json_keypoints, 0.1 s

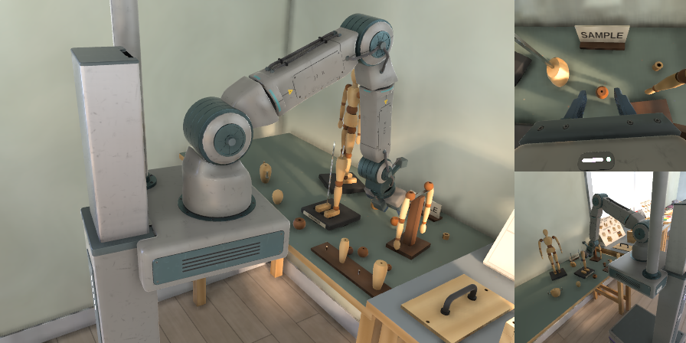R 647 75 48, 59 16 -79, 26 -97 0, 51. Base. Camera -261 -812 703, 41 81 -41, 90 -44 4
{"arm": {"points": [576.3, 55.4, 142.6, 638.0, 109.3, 47.9, 656.5, 40.3, 47.7]}, "base": [0.0, 0.0, 0.000]}

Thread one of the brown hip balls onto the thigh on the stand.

{"arm": {"points": [577.3, 54.8, 141.7, 639.0, 108.6, 47.1, 657.5, 39.6, 46.9]}}
